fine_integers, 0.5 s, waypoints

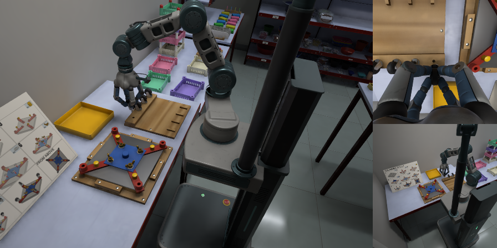R 480 -43 103, -4 0 -100, 72 69 -3, 21, tips 0 -20 155, 20 0 156, 0 20 156, -20 0 156. Base. Camera 23 777 754, 17 -75 -63, -95 -29 9
47976,-4257,10345,-12216,-28494,223,2128,0,-2046,15519,1987,0,15642,0,1983,15628,-2046,0,15628,0,0,0

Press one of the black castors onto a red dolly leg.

49025,5319,11062,-20212,-23926,11,646,0,-116,14391,-1292,0,13429,0,-1276,13409,1304,0,13416,-3,0,2
